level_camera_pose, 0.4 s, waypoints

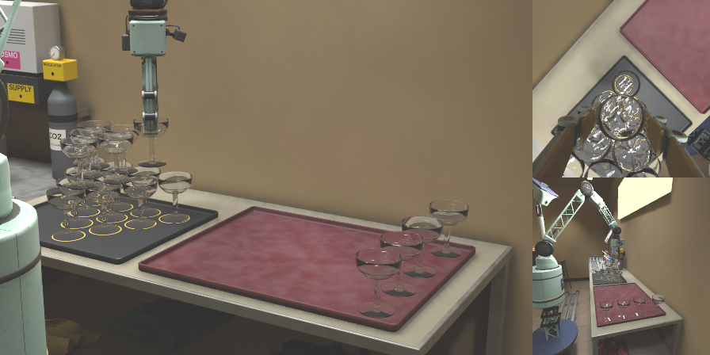R -272 429 2029, 0 100 0, 10 0 -99, 81. Base. Camera 1459, 0 27 96, 100 -1 0
R432607757500600500510500401081 B500500500

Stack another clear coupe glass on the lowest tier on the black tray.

R432613757500600500510500401071
